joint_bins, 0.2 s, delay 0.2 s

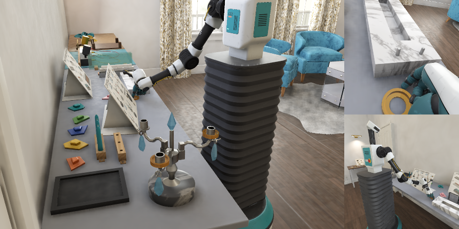R joints 10 26 53 -15 -78 144, 326 -603 15, 24 -29 -93, -77 -64 0, 44, tips 15 7 124, 15 87 126, 6 44 74, -10 40 66, -21 39 59. Torso joints 447. Base. Camera 1078 1111 697, -47 -78 -40, -86 52 0

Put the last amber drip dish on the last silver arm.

128 128 128 128 128 128 102 128 128 128 128 124 128 128 128 128 128 128 128 128 128 128 128 128 128 128
